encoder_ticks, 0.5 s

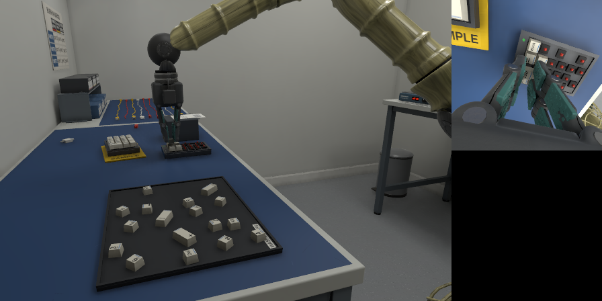R joints 141 22 15 84 -30 -63 84, 837 -336 924, -1 0 -100, -95 -32 1, 15. Torso joints 444. Camera 652 521 1129, 3 -96 -28, -100 -3 -1
3653,2303,2214,3002,1706,1327,3000,15,444

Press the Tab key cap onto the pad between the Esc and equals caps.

3647,2304,2209,3011,1706,1348,3006,0,444
